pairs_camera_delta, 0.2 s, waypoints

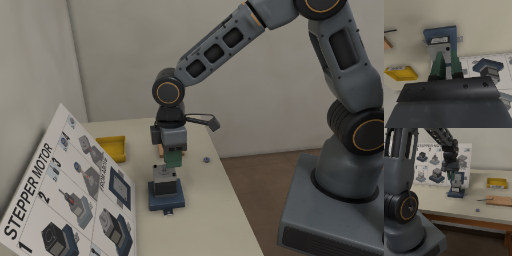R -47 78 770, 1 89 46, 24 45 -86, 15. Base. Camera 560, -1 -88 -47

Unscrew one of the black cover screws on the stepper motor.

position x=+1 y=+2 z=+1 rotation rx=+0.0 ry=+2.3 rz=+1.3 | base forward=+0 left=+0 turn_left=+0.0
